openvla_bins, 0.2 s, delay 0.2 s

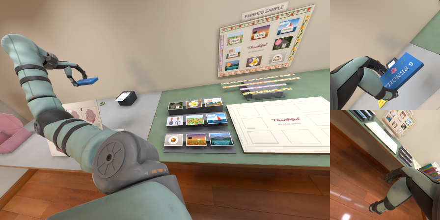R 464 391 -86, 23 76 61, 35 -65 67, 66, tips 13 0 104, 18 78 106, 3 79 105. L -408 -142 575, 24 74 63, -17 67 -72, 45, tips 12 -8 104, 17 -65 105, 4 -66 105. Base. Head 71 34. Camera 494, -24 -75 -61

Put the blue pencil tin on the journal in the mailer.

127 127 128 128 128 128 210 128 128 128 128 128 128 128 128 128 127 128 129 128 128 128 95 128 128 128 128 128 128 128 128 128 103 146 132 128 128
